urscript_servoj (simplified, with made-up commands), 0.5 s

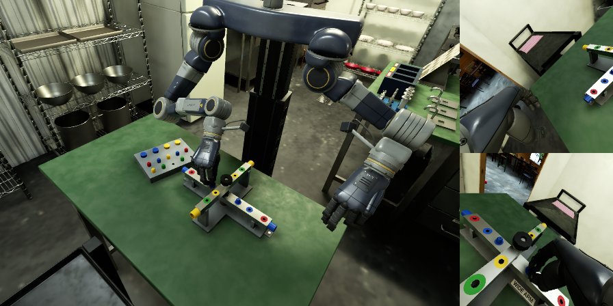R joints 34 33 -94 118 -1 -88 66, 387 6 926, 6 15 -99, 99 9 8, 5, tips 16 34 124, 24 54 126, 6 55 126, -10 43 56, -22 41 51. L joints 87 68 -67 103 80 -80 -11, 442 377 1059, 0 -1 -100, -94 35 -1, 37, tips 15 -21 125, 23 -72 125, 6 -73 125, -10 -40 66, -21 -39 60. Torso joints 625. Base. Camera 881 301 1527, -69 -33 -64, -48 88 6
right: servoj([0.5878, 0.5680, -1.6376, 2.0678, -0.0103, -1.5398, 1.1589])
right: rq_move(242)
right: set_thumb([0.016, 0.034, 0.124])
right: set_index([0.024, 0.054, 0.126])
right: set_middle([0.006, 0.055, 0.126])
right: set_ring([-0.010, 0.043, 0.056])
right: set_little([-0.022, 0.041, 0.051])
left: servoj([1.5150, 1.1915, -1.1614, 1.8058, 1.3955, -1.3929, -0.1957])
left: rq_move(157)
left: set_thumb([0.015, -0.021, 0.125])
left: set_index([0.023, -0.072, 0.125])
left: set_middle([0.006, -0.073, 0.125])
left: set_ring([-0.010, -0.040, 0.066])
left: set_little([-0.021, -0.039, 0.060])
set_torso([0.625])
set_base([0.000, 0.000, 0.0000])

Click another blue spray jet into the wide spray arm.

right: servoj([0.3380, 0.6269, -1.4860, 1.9845, 0.0136, -1.7197, 1.1421])
right: rq_move(255)
right: set_thumb([0.018, 0.051, 0.118])
right: set_index([0.021, 0.045, 0.122])
right: set_middle([0.006, 0.048, 0.122])
right: set_little([-0.021, 0.041, 0.051])
left: servoj([1.5158, 1.1915, -1.1612, 1.8078, 1.3961, -1.3933, -0.1946])
left: set_thumb([0.015, -0.020, 0.124])
left: set_ring([-0.010, -0.040, 0.065])
set_base([0.000, 0.000, -0.0003])
